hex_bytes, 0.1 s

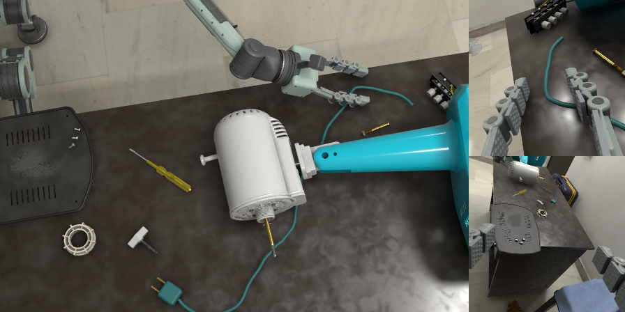R -849 1013 459, 91 31 -26, -20 -21 -96, 116. L 194 1306 588, 88 47 -2, -2 0 -100, 50. Camera 1976, -4 95 32, 100 4 0

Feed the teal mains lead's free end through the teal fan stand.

80080080080080080000087E8067AB79C7FF834923
